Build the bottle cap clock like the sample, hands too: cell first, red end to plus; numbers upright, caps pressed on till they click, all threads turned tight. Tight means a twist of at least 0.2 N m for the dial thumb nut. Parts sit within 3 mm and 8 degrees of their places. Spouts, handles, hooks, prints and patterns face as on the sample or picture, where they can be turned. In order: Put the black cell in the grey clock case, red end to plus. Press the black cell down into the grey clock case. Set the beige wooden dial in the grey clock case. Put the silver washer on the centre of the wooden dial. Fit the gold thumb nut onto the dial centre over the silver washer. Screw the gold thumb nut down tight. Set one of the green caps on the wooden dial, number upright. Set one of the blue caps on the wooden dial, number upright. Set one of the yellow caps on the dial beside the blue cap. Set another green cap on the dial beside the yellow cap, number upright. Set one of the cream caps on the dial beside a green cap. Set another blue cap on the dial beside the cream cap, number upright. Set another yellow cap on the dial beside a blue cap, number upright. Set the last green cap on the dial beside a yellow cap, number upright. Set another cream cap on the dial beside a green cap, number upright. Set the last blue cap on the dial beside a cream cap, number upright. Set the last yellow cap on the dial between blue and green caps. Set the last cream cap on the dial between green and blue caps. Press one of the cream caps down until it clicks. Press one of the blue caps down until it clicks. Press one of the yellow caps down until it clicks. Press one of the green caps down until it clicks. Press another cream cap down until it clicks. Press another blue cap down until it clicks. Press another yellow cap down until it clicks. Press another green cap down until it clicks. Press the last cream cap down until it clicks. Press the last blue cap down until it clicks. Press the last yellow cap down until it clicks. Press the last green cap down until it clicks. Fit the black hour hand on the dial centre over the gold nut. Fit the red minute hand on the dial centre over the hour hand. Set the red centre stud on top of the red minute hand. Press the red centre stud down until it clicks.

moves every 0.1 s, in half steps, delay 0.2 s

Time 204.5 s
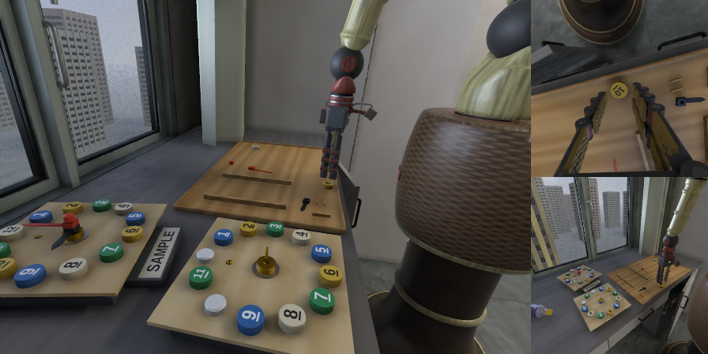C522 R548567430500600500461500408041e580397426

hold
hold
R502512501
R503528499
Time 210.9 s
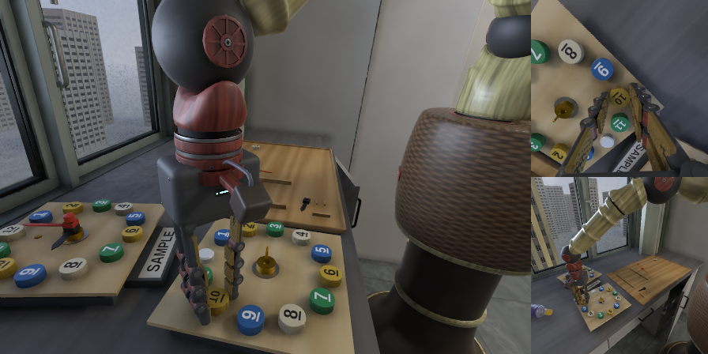C522 R485566314501600501419501441031e557435362

hold
hold
hold
hold
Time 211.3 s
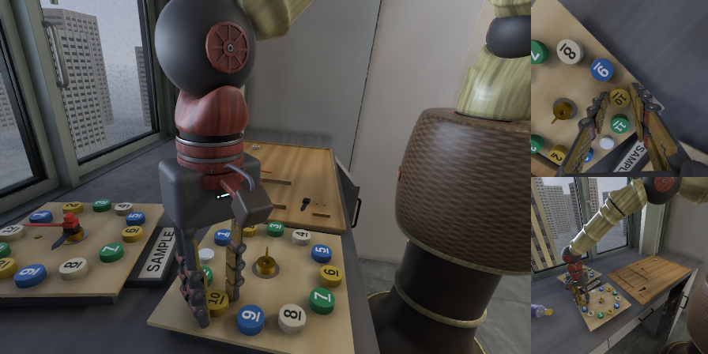C522 R485566313500600500419500441038e557435362

hold
hold
R503480503
R503464510
R502450531500498500500
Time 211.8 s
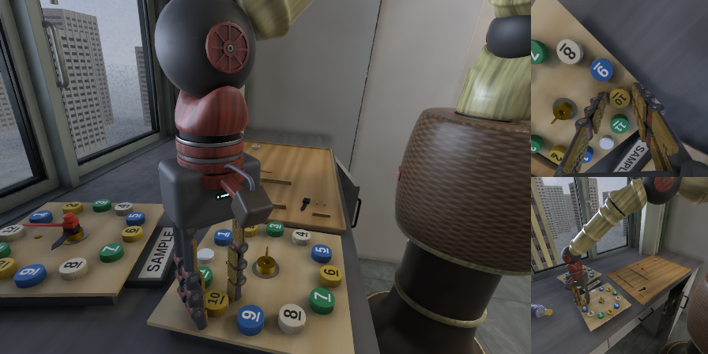C522 R485566313500600500419500441041e557435362

R506452561500496500500
R506464591498492499500
R507480611500488500500
R507494621501488498500
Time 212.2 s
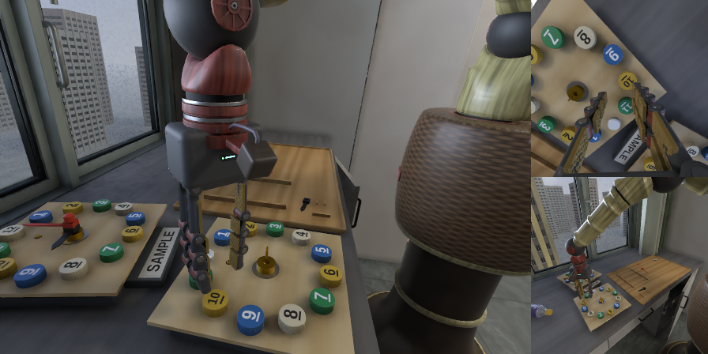C522 R485558322500600500420500439041e558427366

R505498621501488498500
R507500621500488500500
R508500620502486501500
R508500620502486501500
